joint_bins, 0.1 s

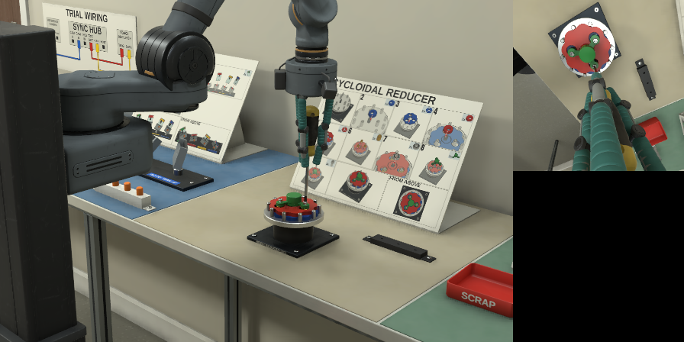R joints 40 -32 26 122 -10 37 -123, 487 -144 186, 0 0 -100, 96 27 0, 26. Torso joints 891. Base. Camera -650 -1079 655, 69 65 -32, 69 -72 1

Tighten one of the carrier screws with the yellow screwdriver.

122 135 127 130 127 126 172 0 128 128 128 128
